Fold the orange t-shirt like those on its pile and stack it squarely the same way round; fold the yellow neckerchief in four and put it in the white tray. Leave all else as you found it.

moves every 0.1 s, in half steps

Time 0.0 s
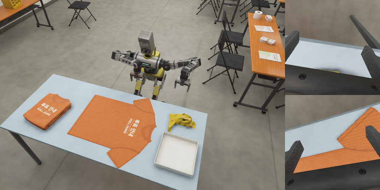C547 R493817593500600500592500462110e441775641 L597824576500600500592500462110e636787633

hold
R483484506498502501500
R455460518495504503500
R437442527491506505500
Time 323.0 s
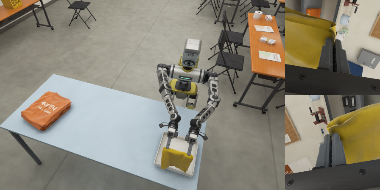C547 R545794405470539413512592537002e550774525 L578793394470539413487408463003e641777497

R500500500
hold
hold
hold
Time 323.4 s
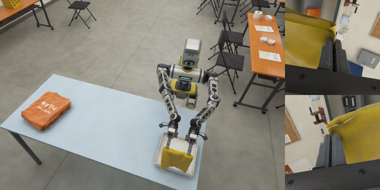C547 R545794405470539413512592537002e550774525 L578793394470539413487408463003e641777497

hold
hold
hold
hold
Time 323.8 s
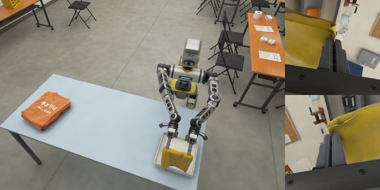C547 R545794405470539413512592537002e550774525 L578793394470539413487408463003e641777497

hold
hold
hold
hold
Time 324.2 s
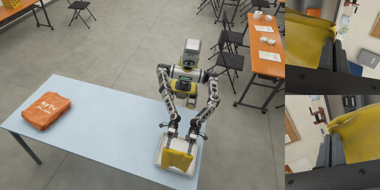C547 R545794405470539413512592537002e550774525 L578793394470539413487408463003e641777497

hold
hold
hold
hold
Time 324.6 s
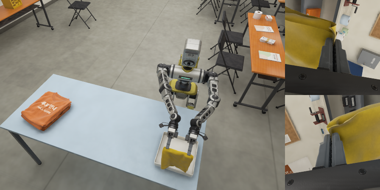C547 R545794405470539413512592537002e550774525 L578793394470539413487408463003e641777497

hold
hold
hold
hold
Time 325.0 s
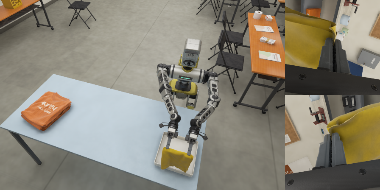C547 R545794405470539413512592537002e550774525 L578793394470539413487408463003e641777497

hold
R500516500502500499500 L500518500
R501534502 L501534502502500499500
R503544501502500499500 L503544501
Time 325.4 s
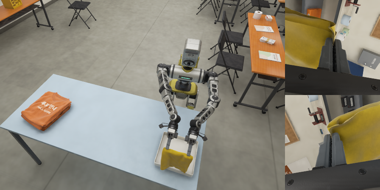C547 R545797405470540413513592538002e550775524 L578797394470540413487408463003e641779497

R500542504503500498500 L502540503502500499500
R506532517508500498500 L506532517508500498500e521498496
R510520532514500496500 L511520533516500495500e534486494
R512512539517500494500 L515512540517500494500
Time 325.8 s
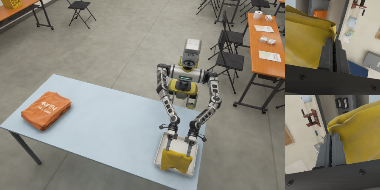C547 R546804409471545416514589543002e544773525 L580804397471545416485411457003e645779496

R515514540518500491500 L515516540519500493500
R515516540518500491500 L514516538519500493500
R513516541519500493500 L512516539517500494500
R513520541522500494500 L515518540519500493500
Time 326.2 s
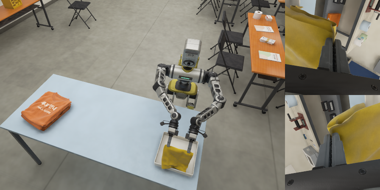C547 R549807418474558423519582554002e537767527 L582807406473557423481418446003e652777496

R516524542524500493500 L516524542523500491500
R516526542524500493500 L516528542525500492500
R514526543523500491500 L514528543525500492500
R514528543524500490500 L514526543524500493500
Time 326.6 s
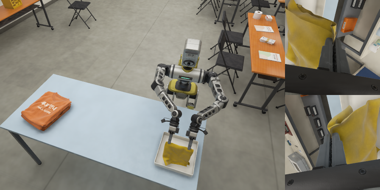C547 R552812427477571433523570567002e533765528 L586812415477571434477430432003e656777495

R514526538523500491500 L514524538521500492500
R510516524516500495500 L510516524515500493500
R503506510
hold
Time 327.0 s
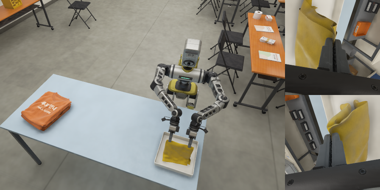C547 R554816432480579442526561575002e532765528 L588816421480579442474439425003e657777495

hold
L500500500
hold
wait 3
R506518513504500500500 L506518513504500500500
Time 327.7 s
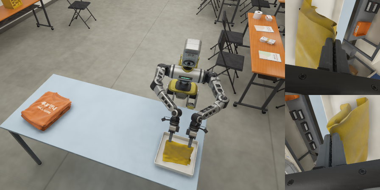C547 R554816432480579442526561575002e532765528 L588816421480579442474438426003e657777495

R511536526508500498500 L508536525508500498500
R511544530508500498500 L511544530510500497500
R510542532510500497500 L510542532510500497500e520508502
R511542533510500497500 L513542532510500497500e516506500
